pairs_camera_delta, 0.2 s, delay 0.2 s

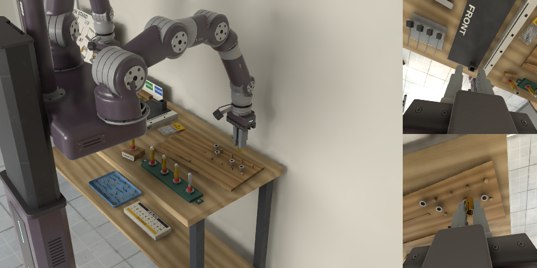R 131 30 1695, 0 86 51, 59 41 -69, 15. L -351 -237 1882, 0 86 51, 83 29 -47, 27. Base. Camera 1749, 0 -86 -52

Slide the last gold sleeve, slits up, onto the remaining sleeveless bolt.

R: position x=-67 y=+12 z=-67 rotation rx=-0.3 ry=-0.2 rz=+0.3 grip=-15 | L: position x=+0 y=+0 z=+0 | base forward=+0 left=+0 turn_left=+0.0
